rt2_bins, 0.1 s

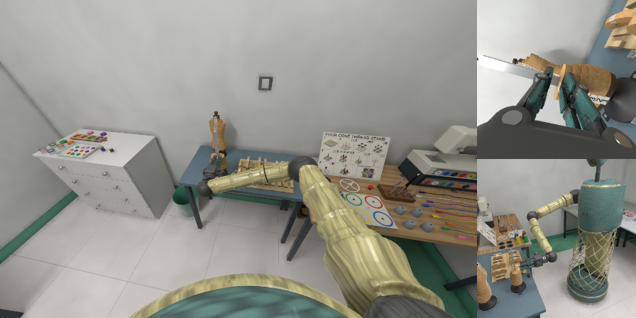R 905 -18 175, 94 -34 -1, -1 -1 -100, 23. Base. Head -10 40. Camera 134 -13 823, 75 -14 -64, -18 -98 0

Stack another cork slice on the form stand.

0 126 106 131 123 142 130 190 128 128 128 128 128
